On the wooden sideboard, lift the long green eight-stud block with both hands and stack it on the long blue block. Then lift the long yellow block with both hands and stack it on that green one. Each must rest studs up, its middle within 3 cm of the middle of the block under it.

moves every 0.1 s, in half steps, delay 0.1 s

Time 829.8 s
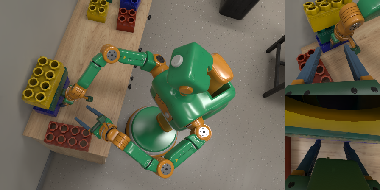C569 R452811350460591511525499597056e509738379 L480765321432547556563500577056e564754266

R516500496
R531496493
R544480488e506484510
R553462487e508482517
R552440488e513474516
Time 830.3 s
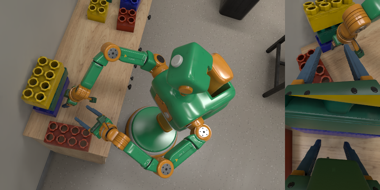C569 R458809348459591511525500597056e510735380 L480765321432547556564500577056e564754266

R548424489e516468510
R544424490e515474508
R537432491e511482505
R529448493e508486500
R520466495
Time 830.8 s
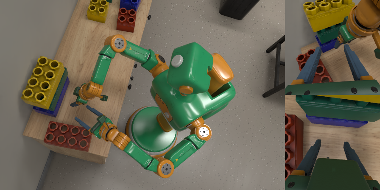C569 R469791345459591510525500597056e514727385 L480765321432547556564500577056e564754266

R511484499
hold
hold
hold
R504498499
hold
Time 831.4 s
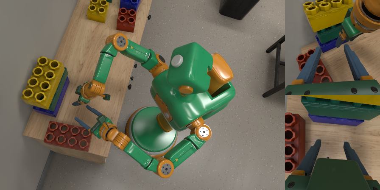C569 R472786345460591511525500597056e515726385 L480765321432547556564500577056e564754266

hold
hold
hold
hold
hold
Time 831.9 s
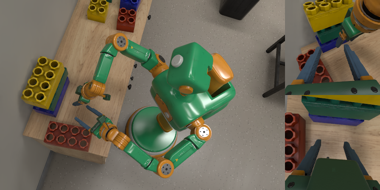C569 R472786344460591511525500597056e515726385 L480765321432547556563500577056e564754266

hold
hold
hold
hold
hold
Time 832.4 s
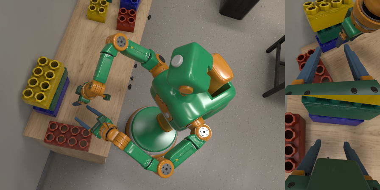C569 R472786344460591511525500597056e515726385 L480765321432547556563500577056e564754266

done
